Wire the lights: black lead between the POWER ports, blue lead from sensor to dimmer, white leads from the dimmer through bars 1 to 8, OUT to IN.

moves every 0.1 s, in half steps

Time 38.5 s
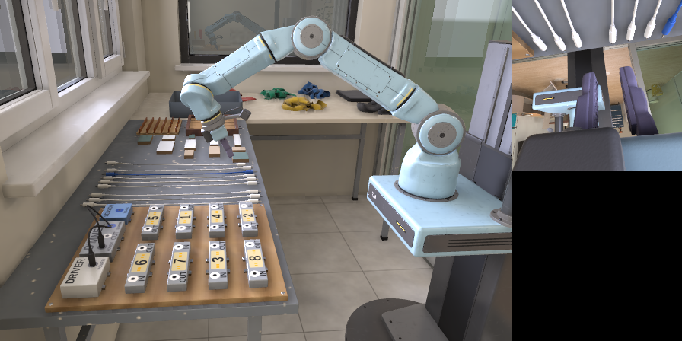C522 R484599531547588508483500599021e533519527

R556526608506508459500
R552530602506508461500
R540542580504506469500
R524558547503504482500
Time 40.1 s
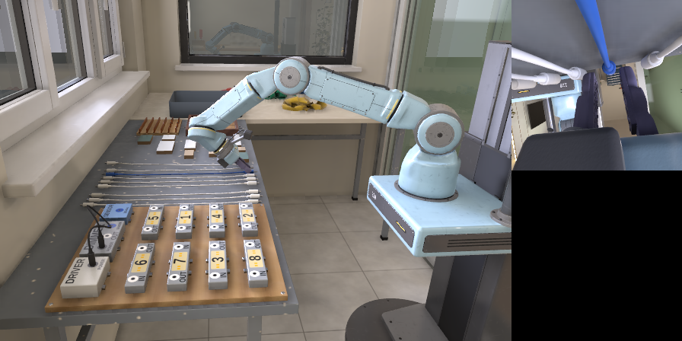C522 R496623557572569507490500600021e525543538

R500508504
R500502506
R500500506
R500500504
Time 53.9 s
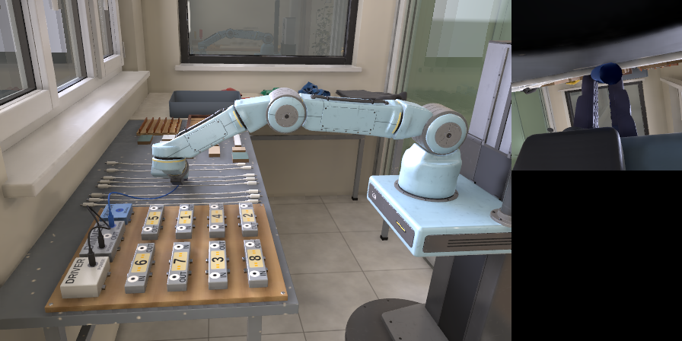C522 R445624543504563577400500505010e518560506

hold
hold
R500488500
R500472500
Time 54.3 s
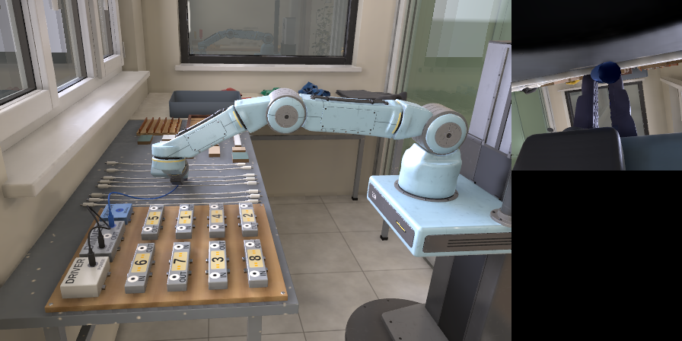C522 R445623543504563577400500505010e518559506

R499448493496504500500
R497428486489508500500
R496418468477516503500
R497416451464524504500
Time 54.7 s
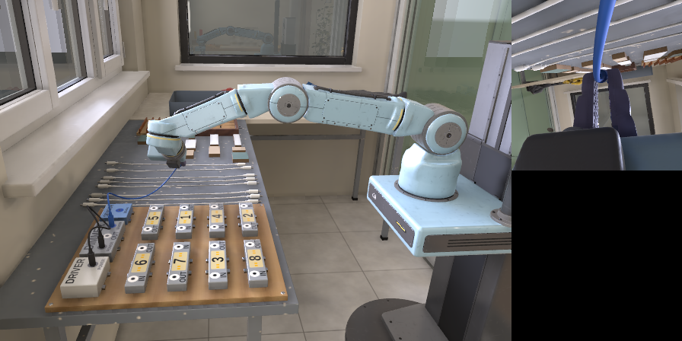C522 R444608539508570571401499512010e519552506

R508416436456532507500
R518418427450536511500
R516428422447536517500
R504448424450536520500
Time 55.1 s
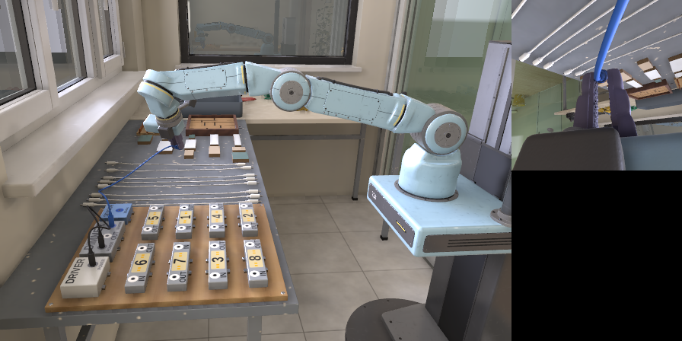C522 R446591524514591538407499536010e521545508

R487472423451538523500
R472490423452536525500
R456502425454536531500
R440504425456538533500
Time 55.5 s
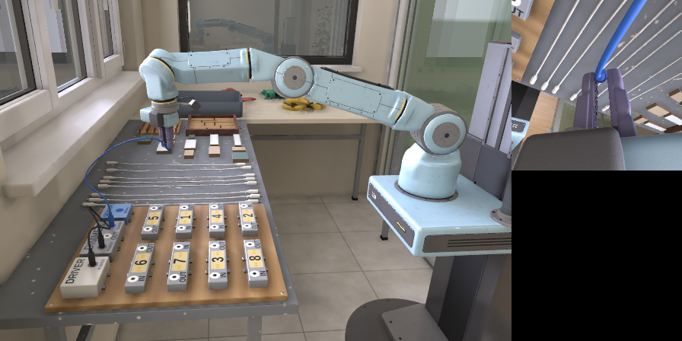C522 R442587509503600506418500557010e522540512

R428506424458538537500
R423510426462536538500e497510512
R440510436470530535500e505486519
R458510445476526531500e510466522
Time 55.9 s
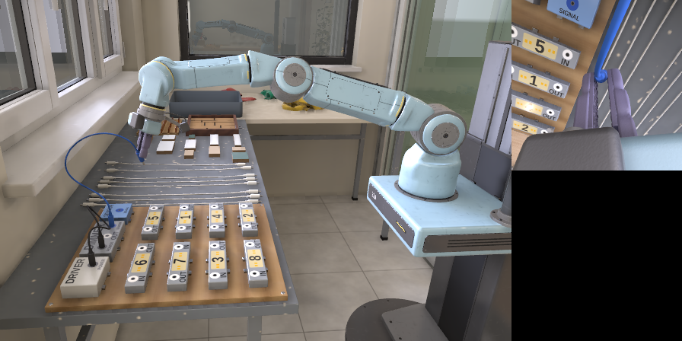C522 R427589492472594478437500578010e522541514

R469510446479524528500e512466518
R469524435479524528500
R466538425481522529500
R474556439486516522500
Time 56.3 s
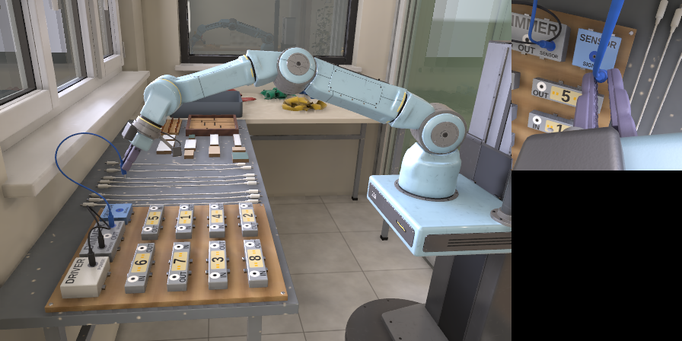C522 R420593478449581472452501588010e523537514

R485566463492510514500
R494556484
R500540496
R500522500
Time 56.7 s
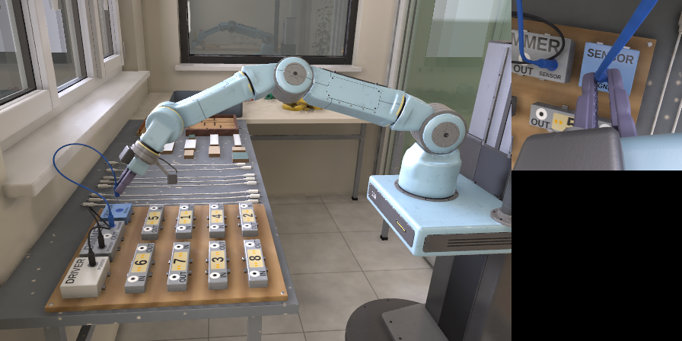C522 R418605474443577471455501590010e521542512

hold
R501502498
hold
hold
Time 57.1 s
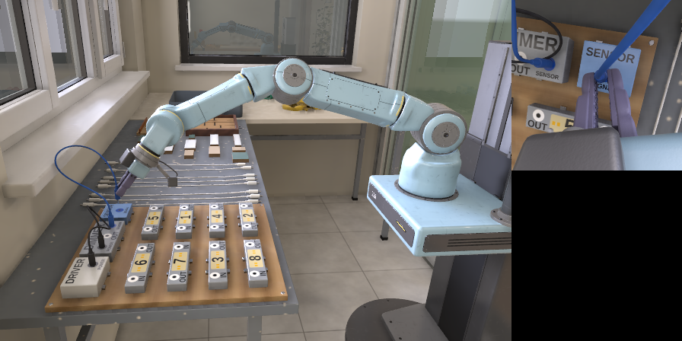C522 R418606474443577471455501590010e521543512

R500508500502502501500
R502516501
R502522501
R499524502
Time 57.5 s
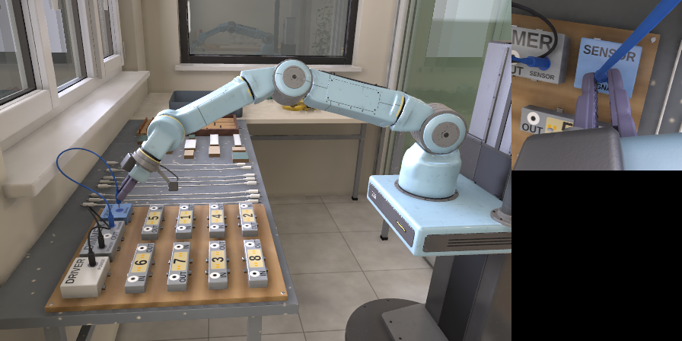C522 R418609474443577472456500590010e521543512

R500526500
R500522500
R500526500
R500532500
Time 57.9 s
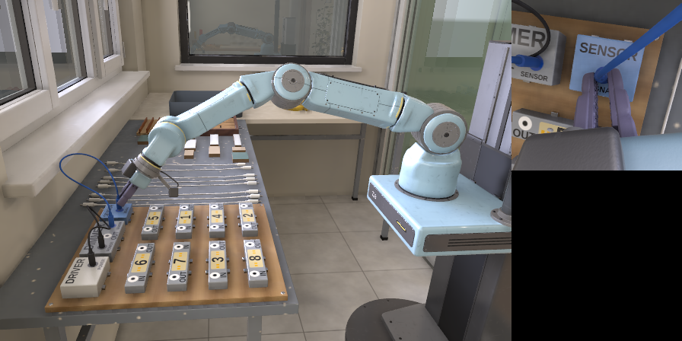C522 R418612474442576472456500590010e520546512

R500534500
R500540500
R501540498
hold
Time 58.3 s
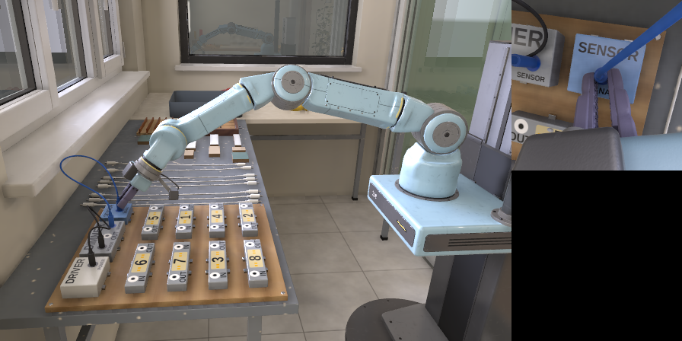C522 R418614474441575472456499590010e520547512

R501518498
R500504500
R502502501
hold
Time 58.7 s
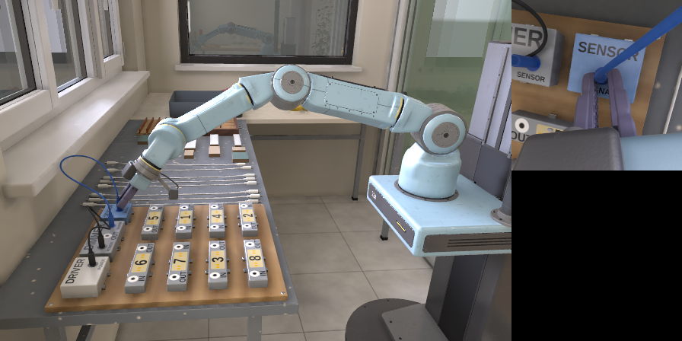C522 R418614474442577472456500590010e520546512

hold
R501502498501500498511
hold
hold
hold
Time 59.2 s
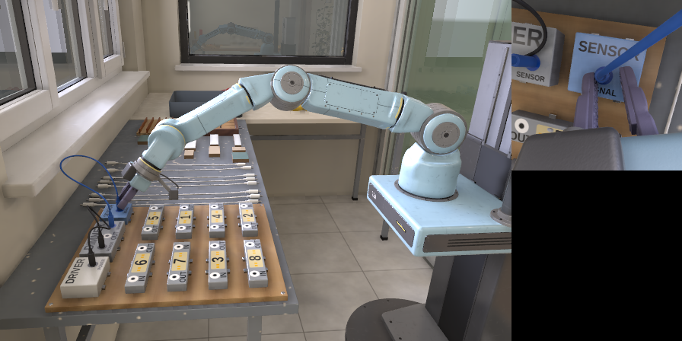C522 R418614474443577472456500590021e520547511

hold
R501498498
R503494497
R507482499
